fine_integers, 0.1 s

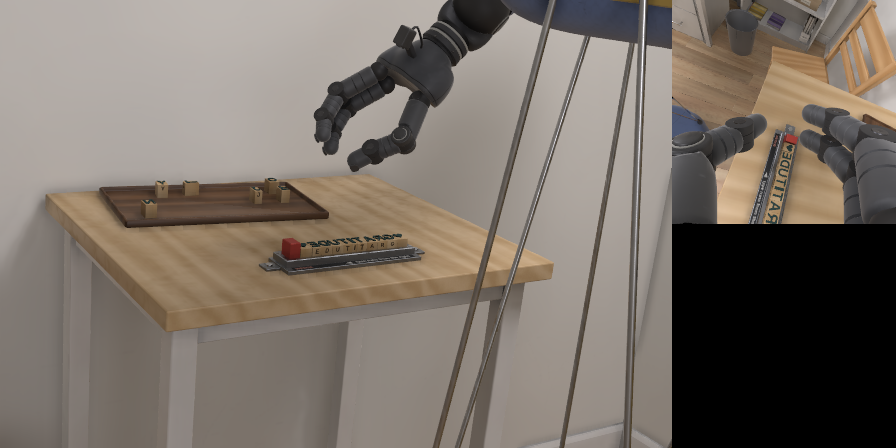R 471 -183 983, 35 62 -70, 94 -25 25, 36, tips 0 -30 177, 15 28 178, -15 29 179. Base. Camera -190 944 1273, 49 -82 -29, -84 -53 9
47083,-18268,98260,-20394,-17317,-10561,3576,0,-2989,17660,1517,2821,17797,-1517,2853,17854,0,0,0

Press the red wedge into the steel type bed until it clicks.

done
